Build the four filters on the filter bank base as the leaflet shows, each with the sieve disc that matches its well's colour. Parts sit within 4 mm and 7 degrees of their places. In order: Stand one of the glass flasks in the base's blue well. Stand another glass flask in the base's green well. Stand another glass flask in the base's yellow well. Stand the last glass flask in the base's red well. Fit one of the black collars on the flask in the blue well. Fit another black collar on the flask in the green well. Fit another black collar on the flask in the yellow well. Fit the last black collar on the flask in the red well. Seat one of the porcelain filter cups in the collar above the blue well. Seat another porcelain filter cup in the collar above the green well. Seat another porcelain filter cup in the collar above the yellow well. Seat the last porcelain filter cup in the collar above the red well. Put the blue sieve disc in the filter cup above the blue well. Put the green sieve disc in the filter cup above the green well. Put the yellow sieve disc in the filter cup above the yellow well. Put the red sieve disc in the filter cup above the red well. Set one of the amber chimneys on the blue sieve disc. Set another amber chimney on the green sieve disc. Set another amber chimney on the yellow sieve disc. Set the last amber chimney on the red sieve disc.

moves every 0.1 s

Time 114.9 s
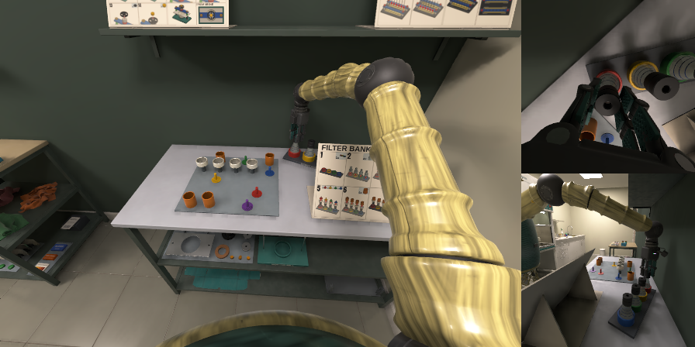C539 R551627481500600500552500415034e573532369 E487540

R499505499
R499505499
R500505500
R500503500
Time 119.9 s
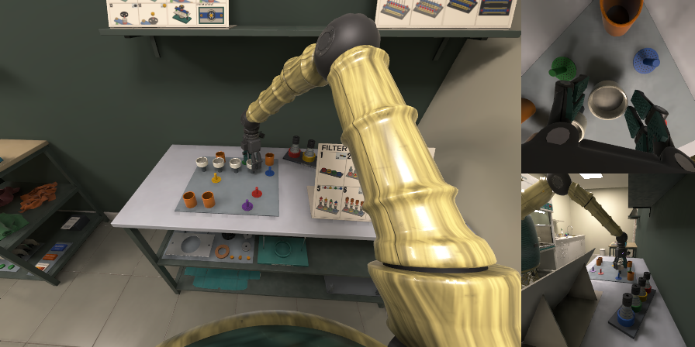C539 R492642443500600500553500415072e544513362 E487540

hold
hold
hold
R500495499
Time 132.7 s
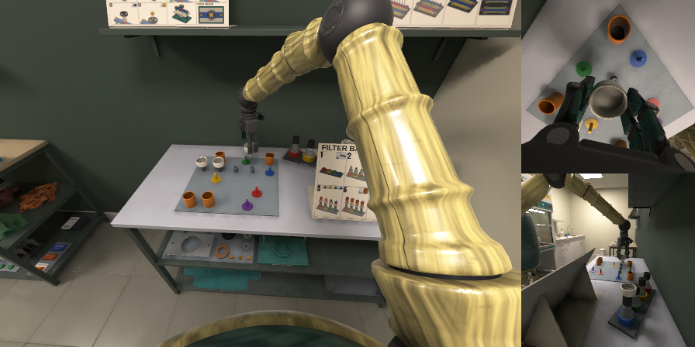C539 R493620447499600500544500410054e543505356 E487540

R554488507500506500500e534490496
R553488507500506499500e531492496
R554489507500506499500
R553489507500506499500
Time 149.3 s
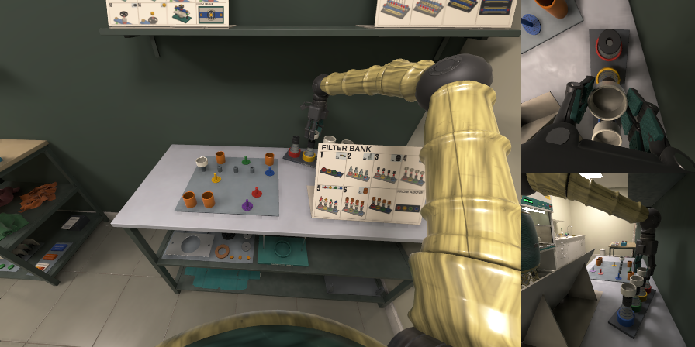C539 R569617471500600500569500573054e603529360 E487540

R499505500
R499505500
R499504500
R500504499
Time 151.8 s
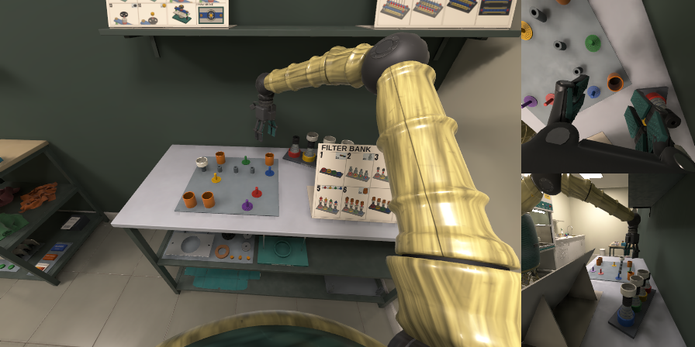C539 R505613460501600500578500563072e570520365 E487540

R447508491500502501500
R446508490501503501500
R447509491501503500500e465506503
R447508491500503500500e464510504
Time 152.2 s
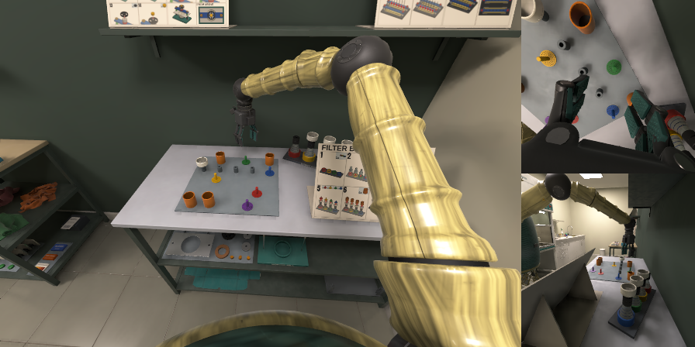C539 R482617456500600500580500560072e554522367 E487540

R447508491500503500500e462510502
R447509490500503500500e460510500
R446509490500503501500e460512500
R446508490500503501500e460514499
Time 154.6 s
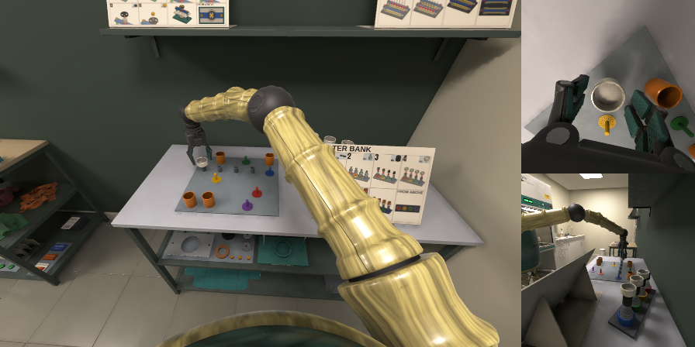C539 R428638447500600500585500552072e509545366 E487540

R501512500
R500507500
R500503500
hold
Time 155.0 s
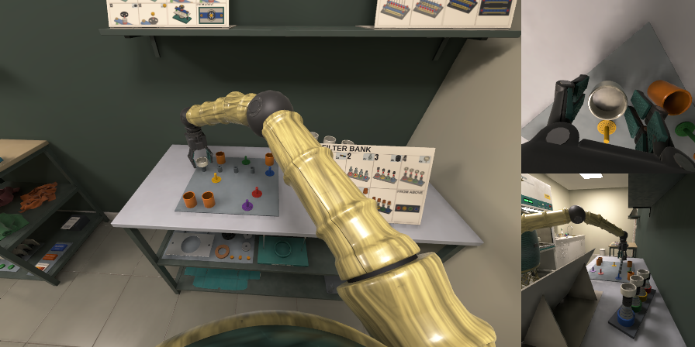C539 R428642447500600500585500552072e509548366 E487540

hold
hold
R500500500500500500476
hold
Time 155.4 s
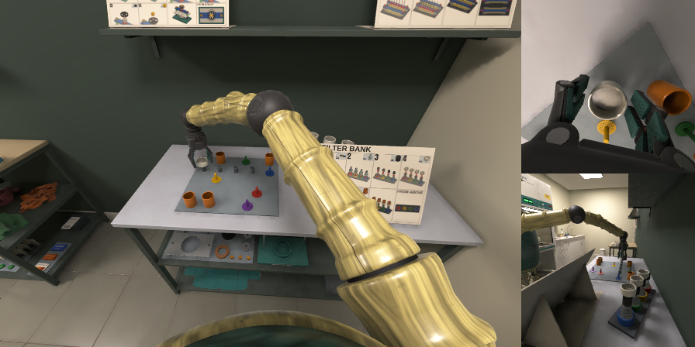C539 R428642447500600500585500552071e509548366 E487540

hold
hold
R500498500
R500491500
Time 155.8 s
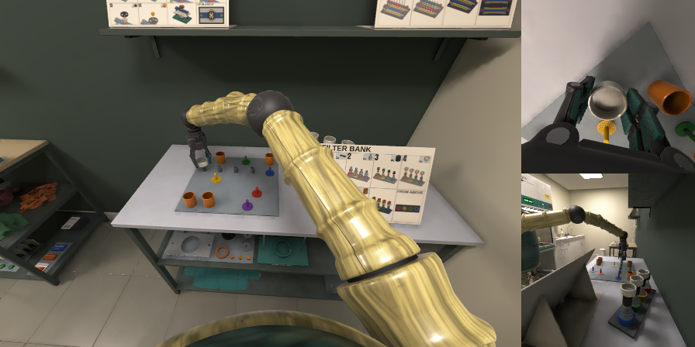C539 R428642447500600500585500552054e509548366 E487540

R500482500
R501469499500500500504e506485498
R504462500
R518463505
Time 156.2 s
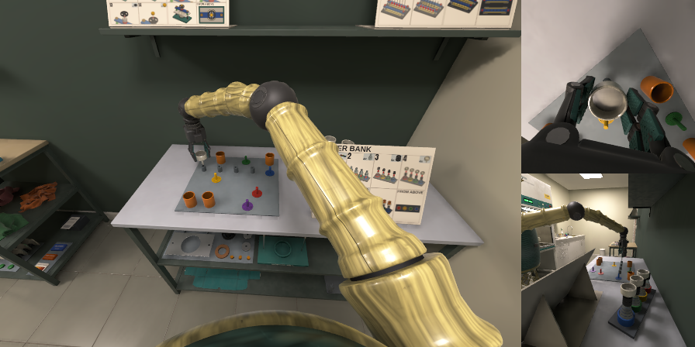C539 R429630448500600500585500552054e511541365 E487540

R532473509
R545481513
R550487513e540484506
R552488514
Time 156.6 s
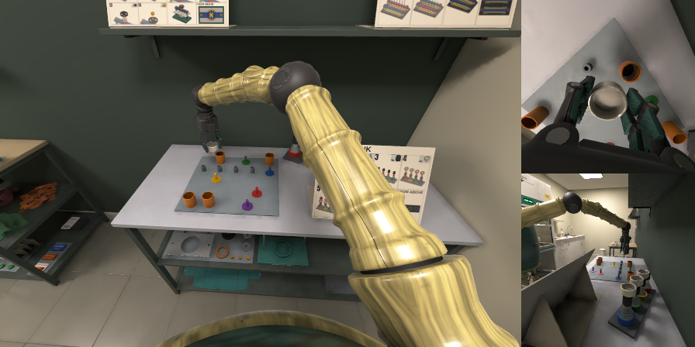C539 R446621452500600500585500552054e525532367 E487540

R551489514
R551489514
R551490514
R552489514e536493501
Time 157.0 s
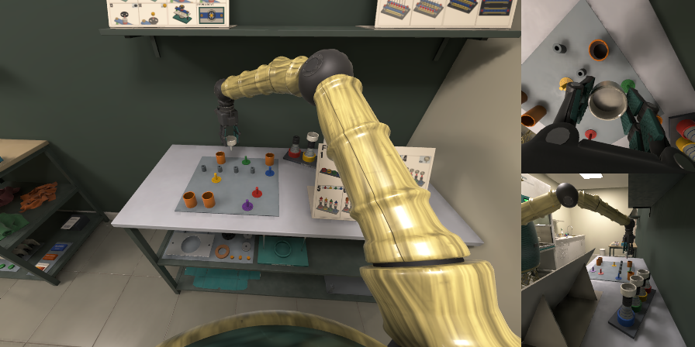C539 R468617459500600500585500552054e540527368 E487540

R551490514e536496501
R551490514e534496500
R551489514e532496499
R551489514
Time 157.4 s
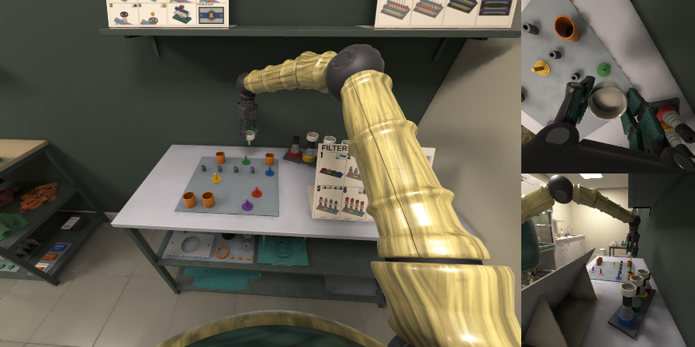C539 R491613465500600500585500552054e556525368 E487540

R551489514
R551490514
R551490514
R552490514e528504498
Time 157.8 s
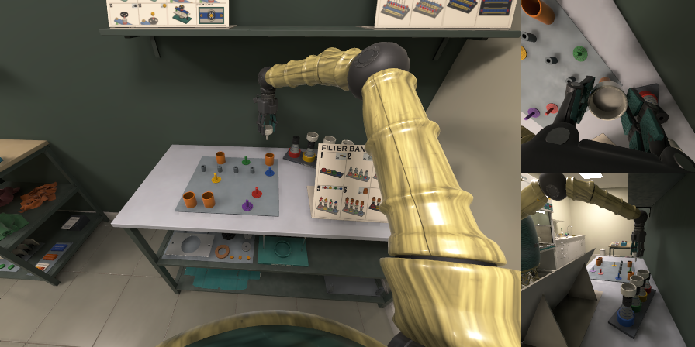C539 R513609471500600500585500552054e567524367 E487540

R551489514
R551490514
R549490513
R547493512
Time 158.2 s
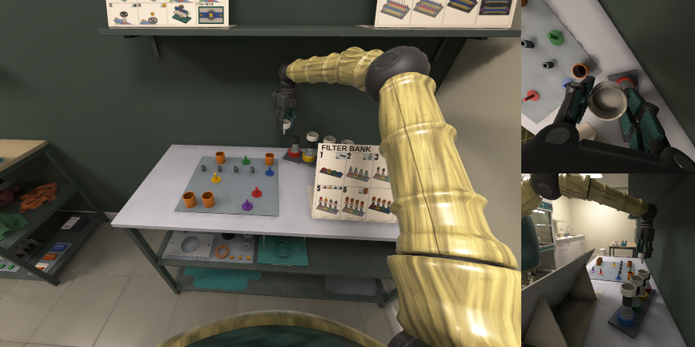C539 R535604477500600500585500552054e577526366 E487540

R543498511
R532504509e513511502
R518508505
R508509502
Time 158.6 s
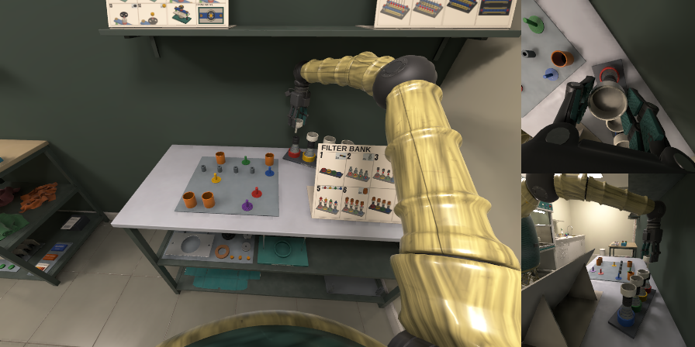C539 R549606481500600500585500552054e583530367 E487540

R502506500
R499504499
R499503499
R499502500
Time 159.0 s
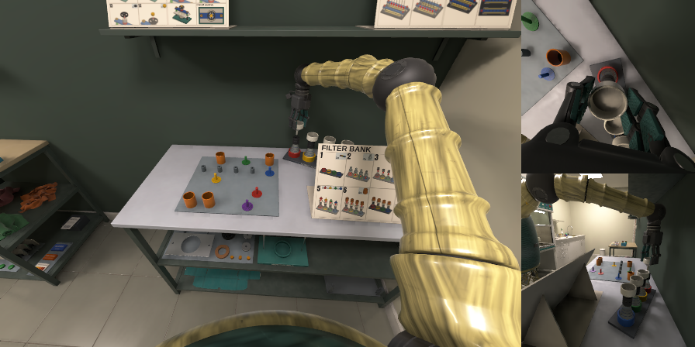C539 R550608481500600500585500552054e583531367 E487540

R499501500
hold
hold
hold
R500500499
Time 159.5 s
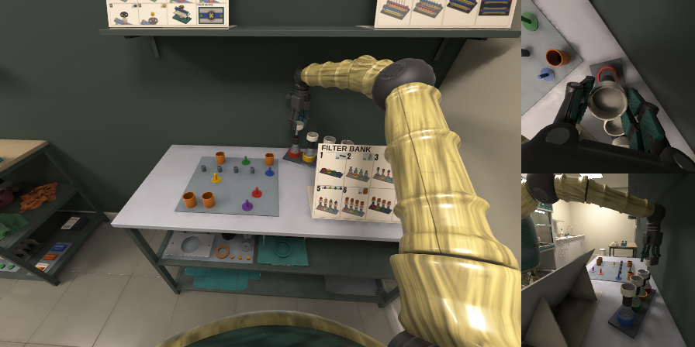C539 R550609481500600500585500552054e583532367 E487540

R500503499
R500504499
R500505500
R500505500
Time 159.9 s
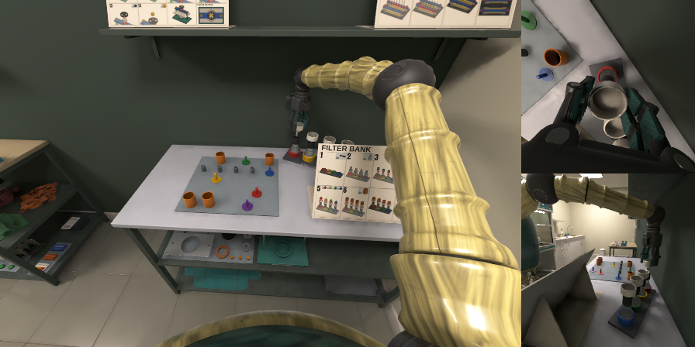C539 R550611481500600500585500552054e583532367 E487540

R499505499
R499505499
R500505499
R500505500
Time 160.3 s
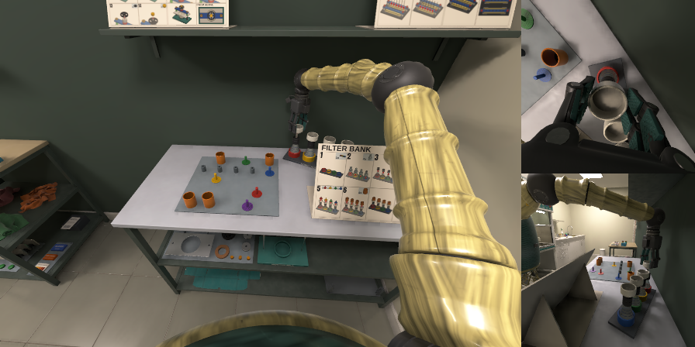C539 R550613481500600500585500552054e583533368 E487540

R499504500
R499504500
R499504499
R499505499
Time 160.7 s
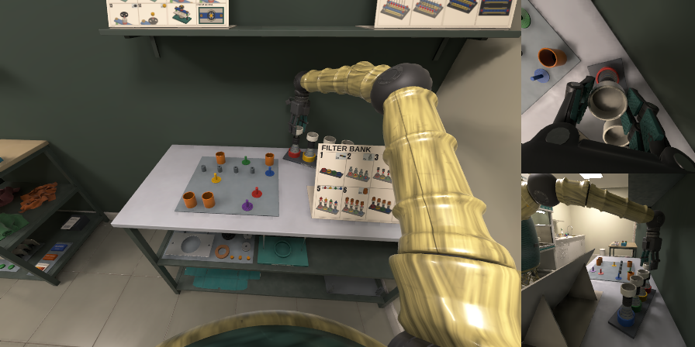C539 R550616481500600500585500552054e583534368 E487540

R500505499
R500505500
R499505500
R499505499
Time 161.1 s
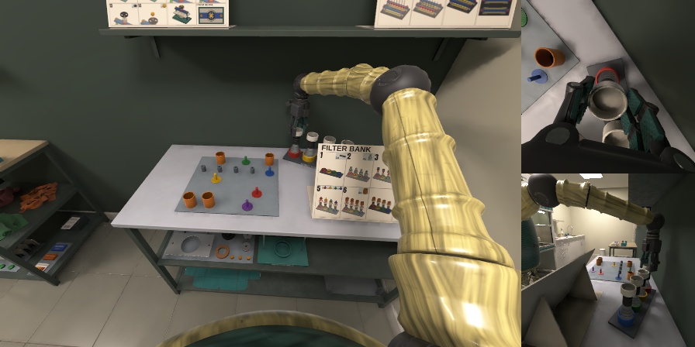C539 R550618481500600500585500552054e583535369 E487540

R499505499
R500504499
R499503499
hold
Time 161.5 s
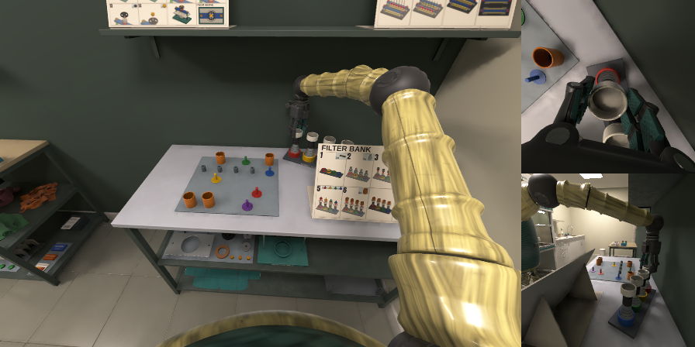C539 R550620481500600500585500552054e583535369 E487540

hold
R500502500
R500502500500500500517
hold
R499499500
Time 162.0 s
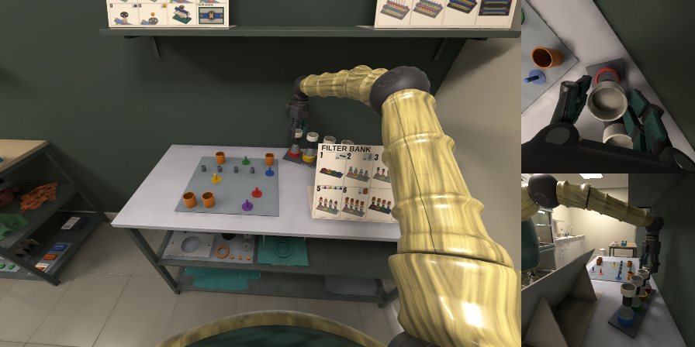C539 R550620481500600500585500552072e583536369 E487540

R499491500
R499484499
R497477497
R493474493500501500500e503487494
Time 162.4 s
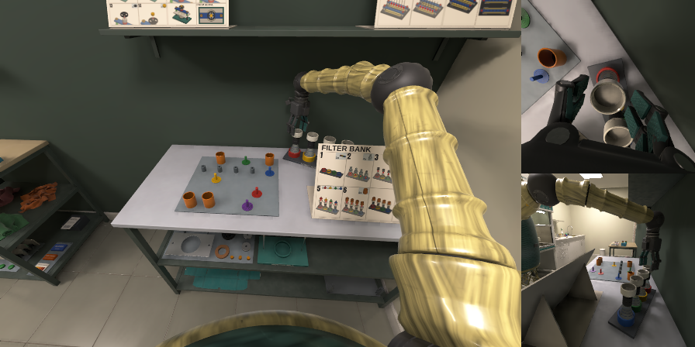C539 R550614481500600500585500552072e583533368 E487540

R483478483500502500500
R474487474500503500500
R468492469500503500500
R466498468499504500500
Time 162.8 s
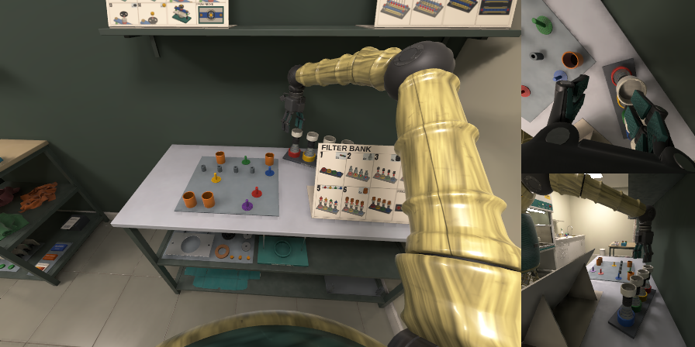C539 R540608471500600501587499549072e585522363 E487540

R470507471499504500500e501486493
R475516476499503501500
R476527476499503501500
R474533475500504500500
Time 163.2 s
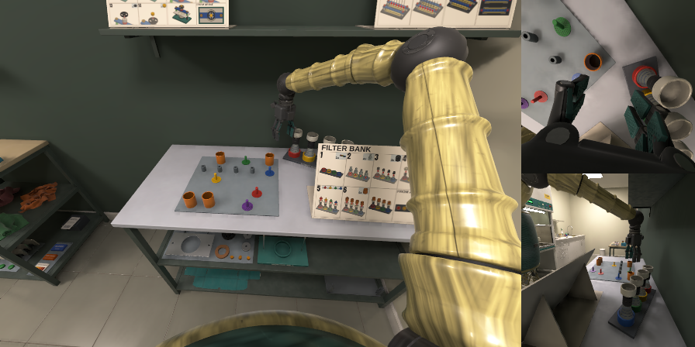C539 R528614460500600500590500544072e584518361 E487540

R473535474500504500500
R474534475500504500500e492503503
R477533477500504501500
R481530481499503501500
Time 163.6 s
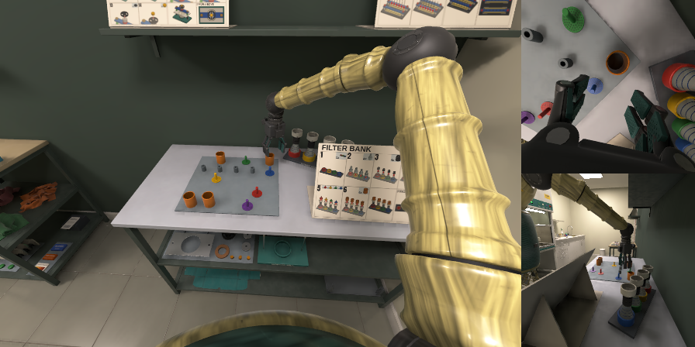C539 R517629449500600501592500539072e581518362 E487540

R485526485
R488521489500501500500
R493514494
R497508496
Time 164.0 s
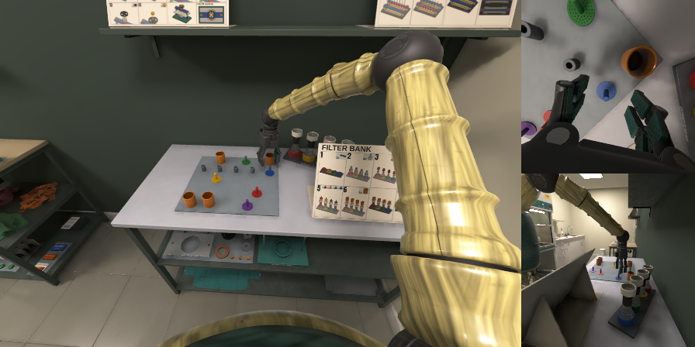C539 R512639445500600500593500537072e577520364 E487540

R499504498
hold
hold
hold
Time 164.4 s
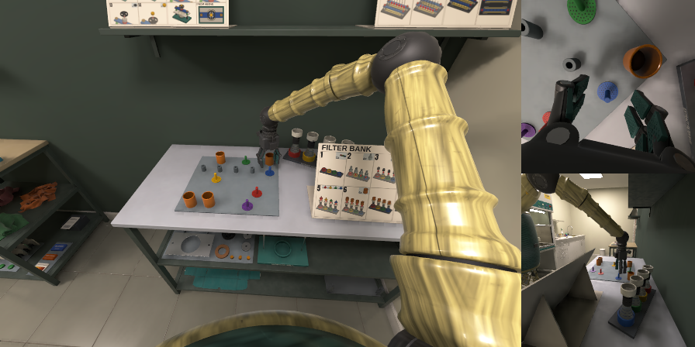C539 R512640444500600500593500537072e576520364 E487540

R501506501500500500460
R501512502500500500460
R500516501500500500460
R500516500e500510505
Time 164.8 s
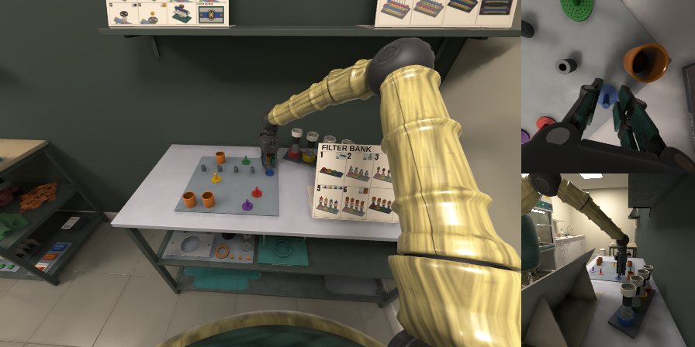C539 R512645445500600500593500537030e576522365 E487540

R500511500
R500506500
R500503500
hold
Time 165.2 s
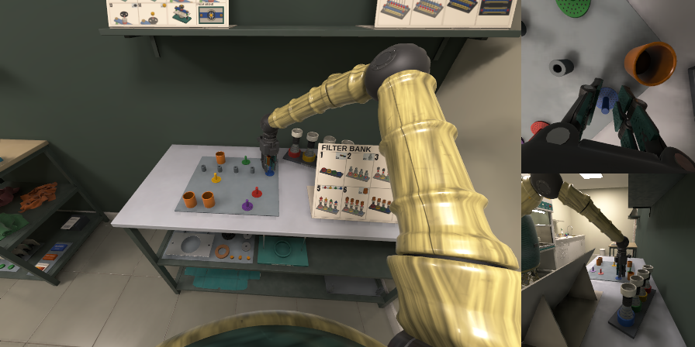C539 R513648445500600500593500537030e576525366 E487540

hold
hold
R499500499500500500470
hold
hold
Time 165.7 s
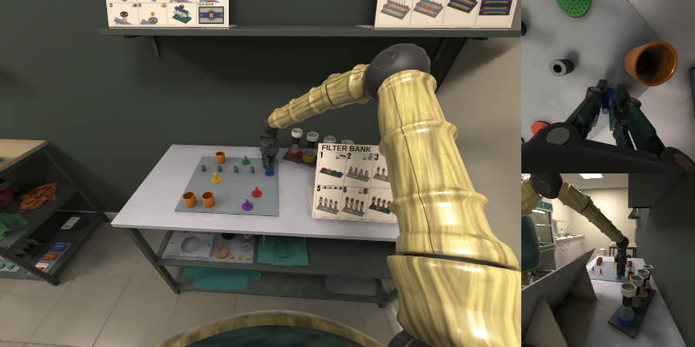C539 R512648445500600500593500537011e576525366 E487540

R500499500
R501495500
R501487500
R508477500
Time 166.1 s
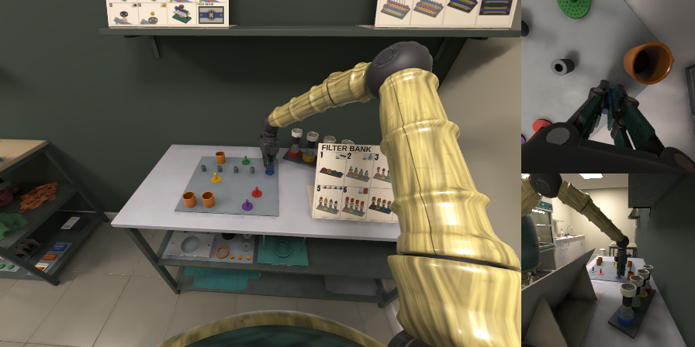C539 R513646445500600500593500537010e576523365 E487540

R521468502
R534464504e530486486
R541467504e534489486
R545469504e533489485
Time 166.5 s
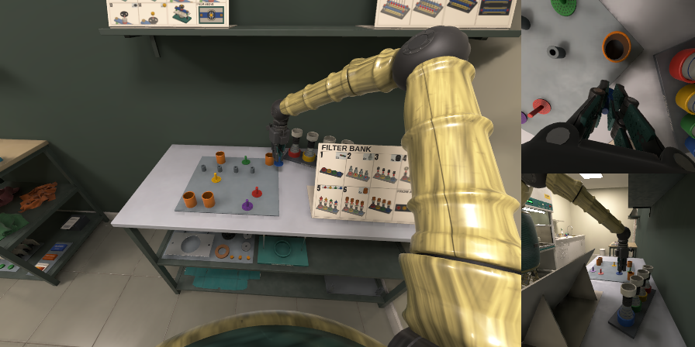C539 R526632446500600500593500537010e587517360 E487540

R545470505e531490485
R544471504e529492485
R545470504e528492484
R546471505e527494484
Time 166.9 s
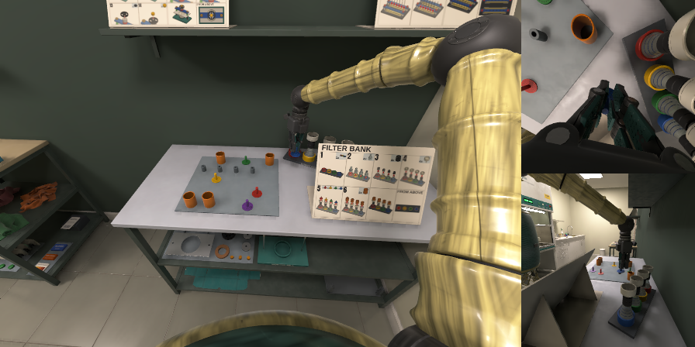C539 R545619448499600500593500537010e601513353 E487540

R546471505e526495485
R545471504e524495485
R544470504e522496486
R545472505e521498486
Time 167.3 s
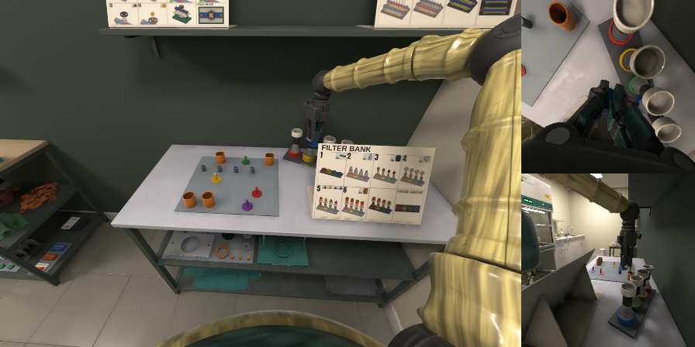C539 R566606450499600500593500537010e612511346 E487540

R545477504e519500488
R548483505e519503490
R550490505e519507492
R550496505e519509493
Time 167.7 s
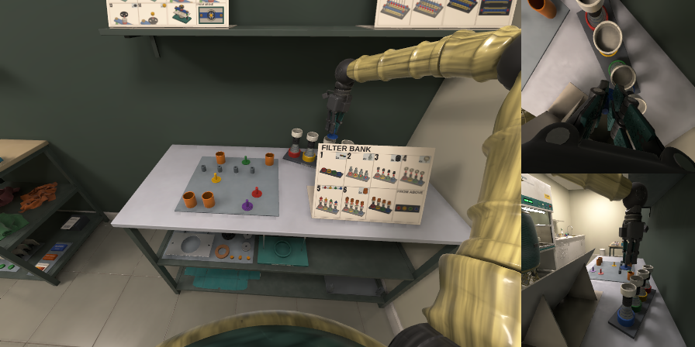C539 R586599453499600500593501537010e621512341 E487540

R548502505e517511495
R538506504
R526509502
R513509501
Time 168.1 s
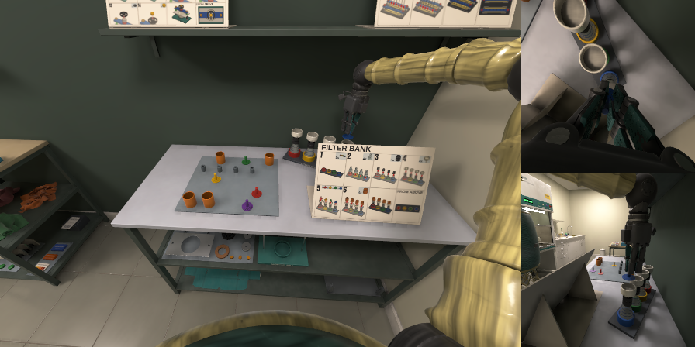C539 R603601454499600500593501537010e627517339 E487540

R504508500
R500506500
R499504499
R499503499
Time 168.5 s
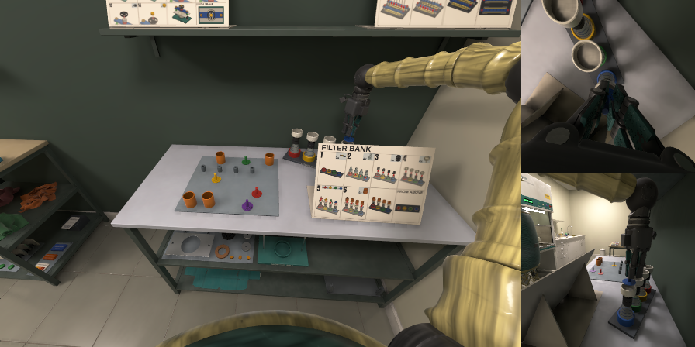C539 R605604454500600500593500537010e627518340 E487540

hold
hold
hold
R500501499
R500503499
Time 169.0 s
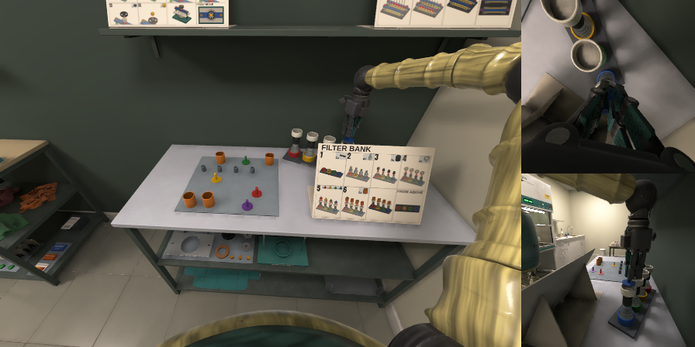C539 R605605454500600500593500537010e628518340 E487540

R500505499
R500505499
R500505500
R499505500
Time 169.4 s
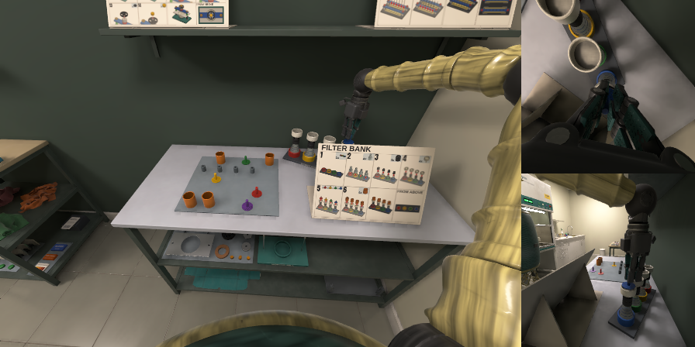C539 R605608454500600500593500537010e628519340 E487540

R499505500
R499504499
R499504499
R499505499
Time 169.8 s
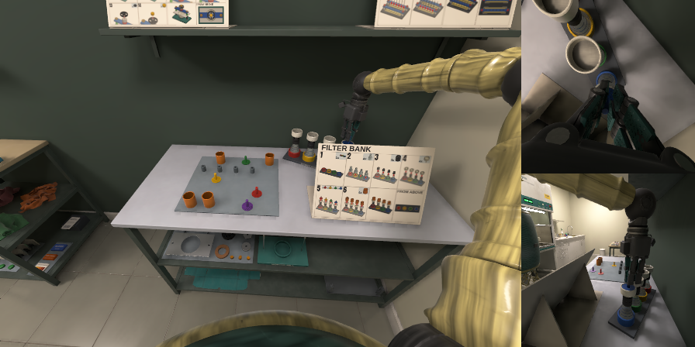C539 R605610454500600500593500537010e628520341 E487540

R499505500
R500505500
R500505499e503505501
R499505499
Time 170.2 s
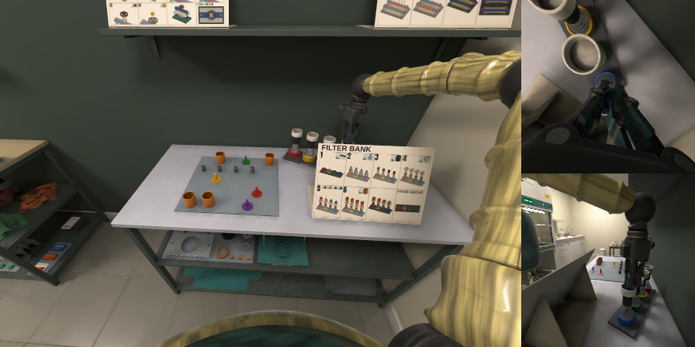C539 R605613454500600500593500537010e628521341 E487540

R499504499
hold
R499499500
hold
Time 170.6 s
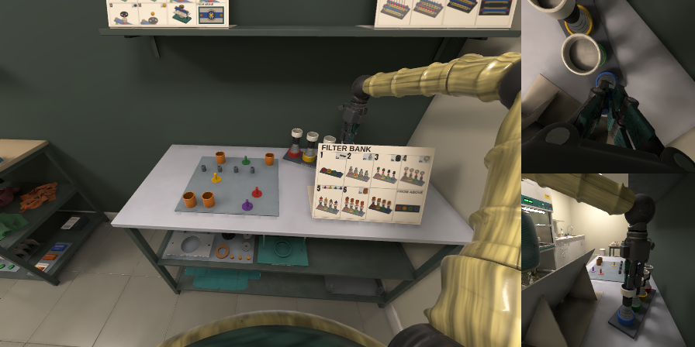C539 R605613454500600500593500537010e628521341 E487540

hold
hold
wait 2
R499499499500500500519
R499497499
